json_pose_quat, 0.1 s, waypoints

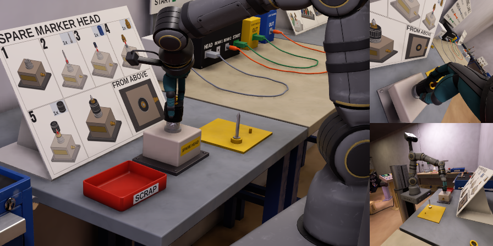R 458 -11 113, -1 0 -100, 49 -87 0, 32, tips 13 16 104, 20 60 105, 6 60 105. Base. Camera -310 904 536, 59 -73 -36, -77 -64 5
{"arm": {"position": [0.458, -0.011, 0.113], "rotation": [0.000, 0.968, 0.251, -0.004], "gripper": 0.032, "thumb": [0.013, 0.016, 0.104], "index": [0.020, 0.060, 0.105], "middle": [0.006, 0.060, 0.105]}, "base": [0.000, 0.000, 0.000]}

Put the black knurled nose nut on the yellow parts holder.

{"arm": {"position": [0.458, -0.009, 0.116], "rotation": [-0.001, 0.744, 0.668, 0.000], "gripper": 0.017, "thumb": [0.015, 0.033, 0.101], "index": [0.019, 0.051, 0.103], "middle": [0.005, 0.054, 0.103]}, "base": [0.001, 0.000, 0.000]}
